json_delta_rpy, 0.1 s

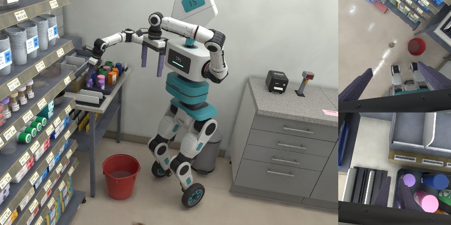R 514 -464 114, 22 -22 -95, -71 -70 0, 22. L 428 107 381, 0 0 -100, 0 -100 0, 128. Base. Camera 1307 1252 952, -59 -64 -49, -78 62 12

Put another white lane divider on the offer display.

{"right": {"position": {"x": 3.8, "y": 21.8, "z": -5.4}, "rotation": {"roll": 0.6, "pitch": 0.5, "yaw": -0.1}}}
